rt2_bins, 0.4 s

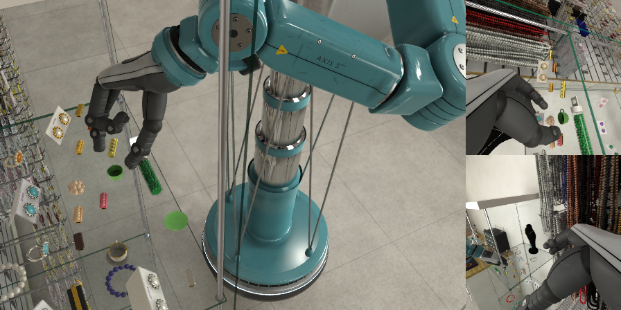R 434 -65 289, -21 76 -61, 90 39 18, 96, tips 15 -12 123, 21 106 124, 4 106 125. L 517 380 43, 45 29 -85, -54 84 0, 20, tips 15 -22 124, 15 -71 125, 6 -44 74. Camera 574 788 465, -32 -59 -74, -90 44 3

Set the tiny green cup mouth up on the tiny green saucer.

0 128 128 128 128 128 128 0 128 128 128 128 128 128 128 128 128 129 129 124 128 128 128 201 128 128 128 128 128 128 128 128 128
